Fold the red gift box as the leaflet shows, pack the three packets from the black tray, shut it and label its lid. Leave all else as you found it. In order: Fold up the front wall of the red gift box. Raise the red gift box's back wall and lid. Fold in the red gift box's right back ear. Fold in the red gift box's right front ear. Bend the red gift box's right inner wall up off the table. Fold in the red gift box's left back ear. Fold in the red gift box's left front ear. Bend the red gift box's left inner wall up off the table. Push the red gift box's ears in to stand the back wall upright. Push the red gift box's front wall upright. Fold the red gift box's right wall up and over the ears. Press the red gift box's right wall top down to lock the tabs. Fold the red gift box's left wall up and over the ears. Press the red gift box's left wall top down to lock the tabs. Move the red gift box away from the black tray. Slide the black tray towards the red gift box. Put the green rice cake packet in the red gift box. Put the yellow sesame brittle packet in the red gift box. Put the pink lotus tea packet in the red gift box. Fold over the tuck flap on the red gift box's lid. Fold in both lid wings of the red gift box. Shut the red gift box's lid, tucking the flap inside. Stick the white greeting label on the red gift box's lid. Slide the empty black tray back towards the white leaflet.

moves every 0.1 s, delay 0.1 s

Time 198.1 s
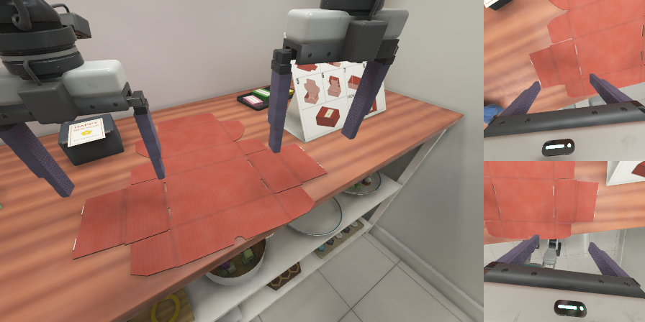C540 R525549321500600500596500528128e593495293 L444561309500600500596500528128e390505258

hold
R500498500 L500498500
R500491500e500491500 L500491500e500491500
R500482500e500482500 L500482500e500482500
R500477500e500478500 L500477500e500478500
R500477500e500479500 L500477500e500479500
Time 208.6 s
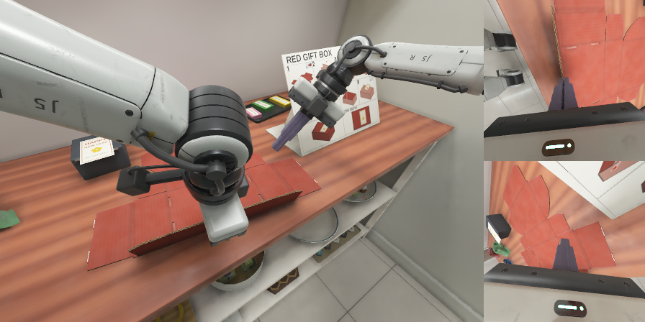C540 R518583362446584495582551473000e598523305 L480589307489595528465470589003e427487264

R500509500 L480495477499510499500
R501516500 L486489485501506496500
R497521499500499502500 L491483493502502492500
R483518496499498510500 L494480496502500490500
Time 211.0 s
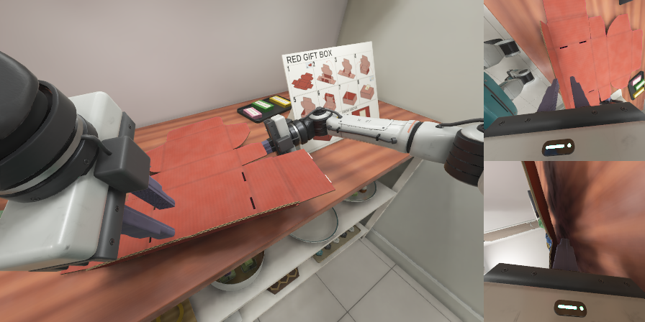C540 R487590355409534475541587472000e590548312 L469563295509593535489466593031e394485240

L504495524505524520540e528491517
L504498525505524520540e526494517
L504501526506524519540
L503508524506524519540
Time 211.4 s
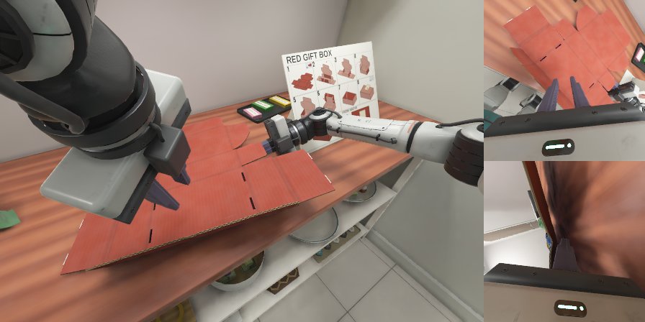C540 R487590355409534475541587472000e590548312 L470561305495591541534463586036e405482248

L503513521506524520540
L502518517506524520540
L501521514506524519540
L500521514505524519520e518501509
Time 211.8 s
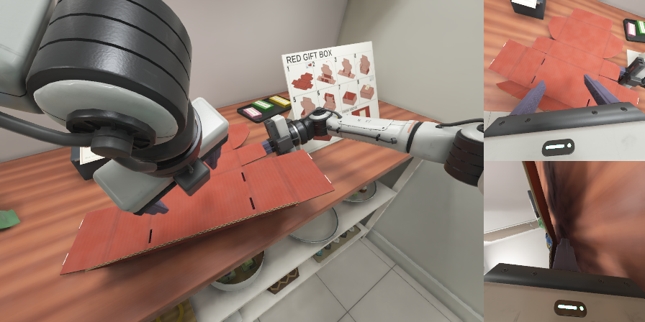C540 R487591355409534475541587472000e590549312 L471568314485584553572473563111e415482255

L500521514505523519500
R500499500 L500521514506523519500
L500522512505522518500
L500523507503514511500
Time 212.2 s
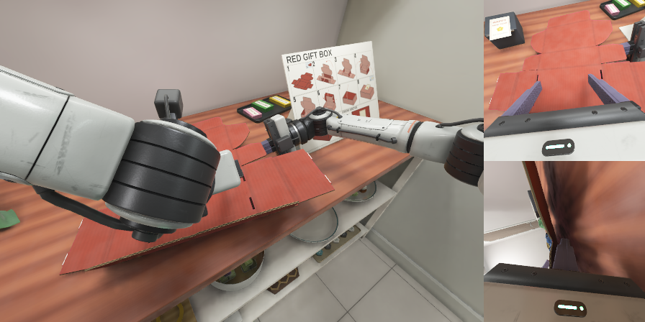C540 R487590355409534475541587472000e590548312 L471577320483574565595494531120e422483259

L500523502
L500524500
L500524499500500500500
L500524499
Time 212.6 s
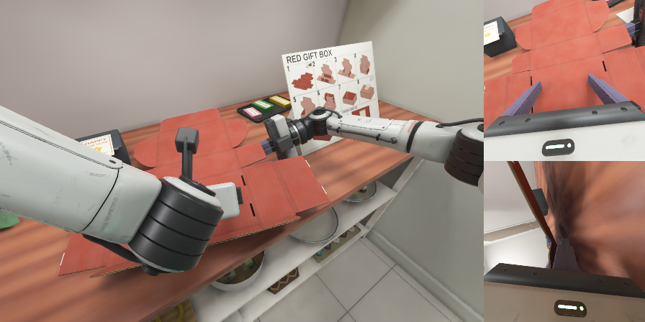C540 R487590355409534475541587472000e590548312 L471588322484572568597500523120e427488265

L500524500e511512512
L500525499
L500527498
L501523496
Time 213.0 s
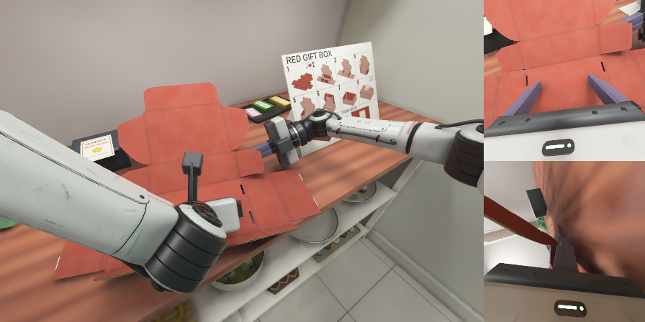C540 R487592355410535475541587472000e590549312 L471596323483570570597500523120e431492270

hold
L500512496
hold
R498499499499499501500 L499512497
R494496495492498502500
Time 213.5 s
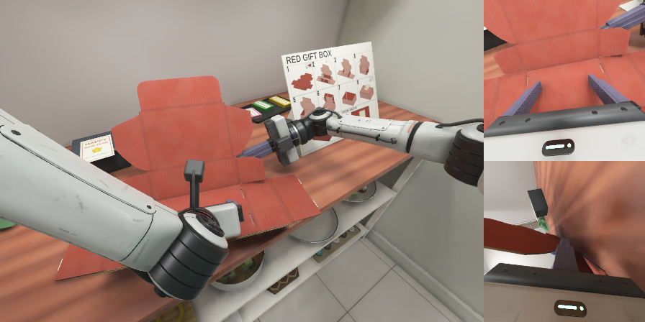C540 R487591355409535475541587472000e590549312 L471597322484569570597500523120e432494272

R490493490485497503500
R491491487487497504500
R494488486492497505500
R496480484
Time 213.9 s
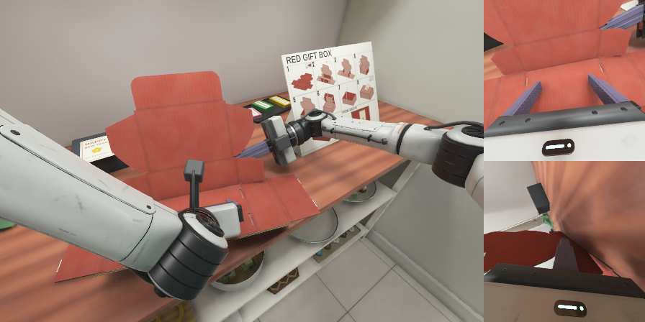C540 R485588352409527468538584461000e587551313 L471597322484569570597500523120e432494272

R497475483500500499500
R502472479503501497500e525477489
R507472473504502497500
R509479467503502497500
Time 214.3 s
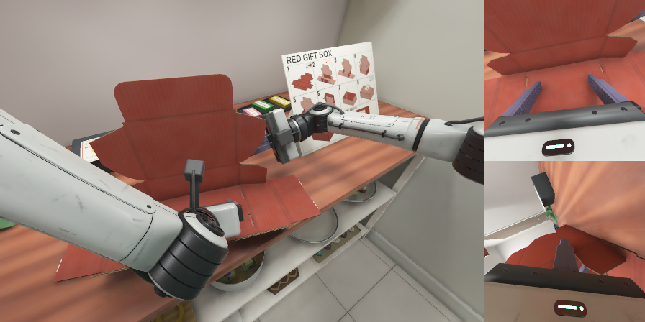C540 R484578344409526468538584461000e593545310 L471597323484569570597500523120e432494272

R511488463503501497500
R511500463504501497500
R509510467504501497500
R506510479
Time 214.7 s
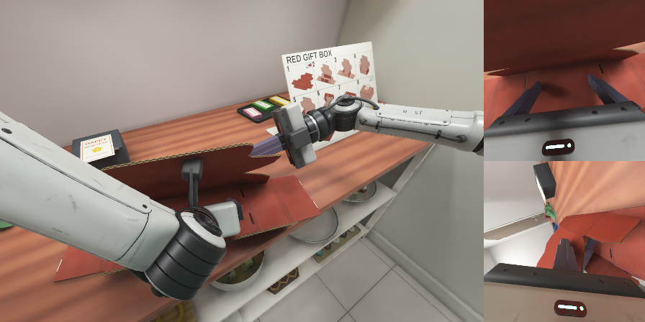C540 R489572330409532474540585465000e607540300 L472597323485569571597498523120e431494272

R502504497500500499500
R498501520502501496500e490491509
R496500541505502493500
R496508554507503490500
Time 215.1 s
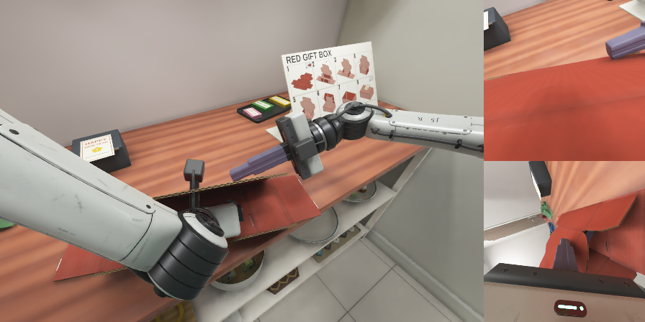C540 R490574328410536477543584467000e609539298 L471597322484569570597500523120e432494272

R500520558508504488500 L499511498496500499464
R508533553508504486500e475492518 L497503499
R515541543510502484500 L493496499
R518531525514497485500 L484495498
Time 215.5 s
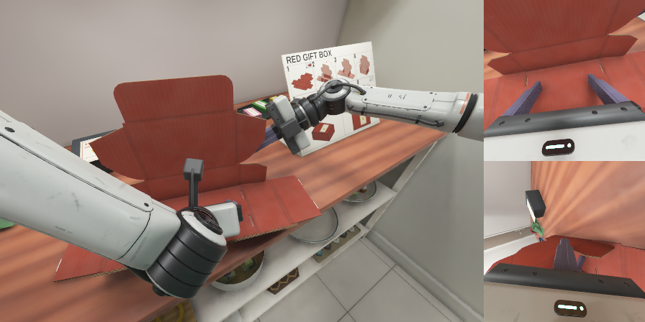C540 R490581351417554485556579474000e598535307 L471597322484571569597500523113e431494271

R518517509517491488500 L479497496
R518510501518488489500 L486507496
R518511500518488489500 L495515499
R518511500518488489500 L500512500
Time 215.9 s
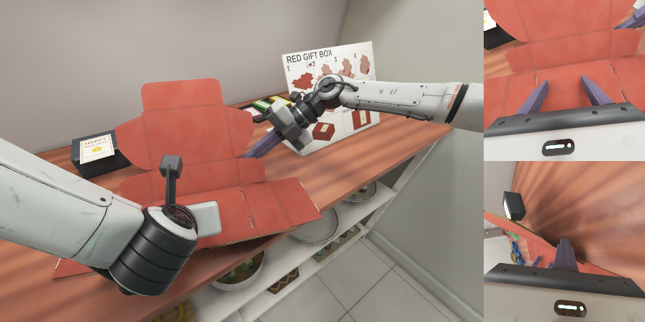C540 R497590357429569491570571495000e596532308 L465596321484572568597500523084e425493269

R516510501517488490500
R509507501510492494500
hold
hold
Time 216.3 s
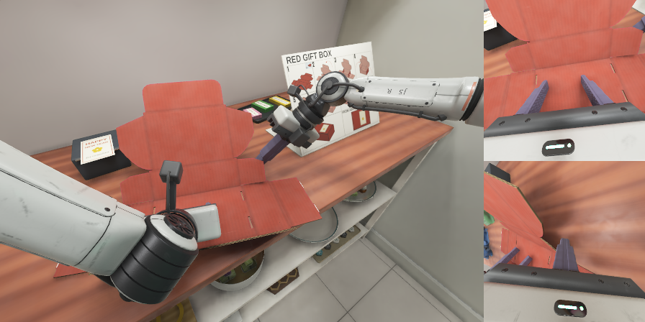C540 R504594357441581500578557527000e598529307 L464597321484570569597500523084e425494270

hold
hold
hold
R499502502
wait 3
